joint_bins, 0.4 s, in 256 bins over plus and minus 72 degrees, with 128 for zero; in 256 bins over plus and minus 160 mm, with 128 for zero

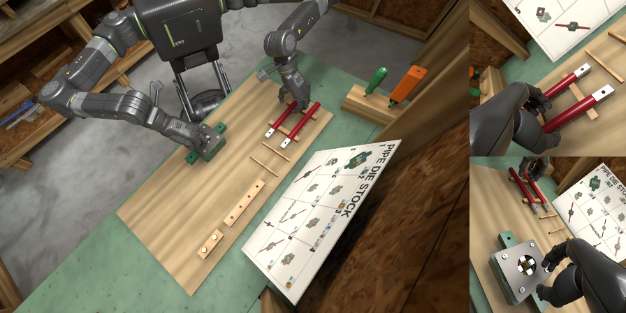R joints 101 46 -80 100 95 -63 -5, 536 -112 97, 0 0 -100, 50 86 0, 29, tips 15 25 124, 24 69 125, 7 69 125, -10 40 66, -22 39 59. L joints 115 52 -98 111 73 -89 88, 518 244 80, -15 -8 -98, -86 -48 18, 42, tips 15 -18 124, 21 -75 125, 3 -75 125, -12 -76 121, -28 -78 110. Torso joints 167. Base. Camera 933 -42 742, -41 5 -91, 34 93 -10

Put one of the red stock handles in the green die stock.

128 128 128 128 128 128 128 79 128 128 128 128 128 128 128 128 128 128 128 128 128 128 128 122 128 126 129 122 133 131 81 128 122 128 128 131 128 128 131 128 128 131 128 128 132 128 128 128 128 128
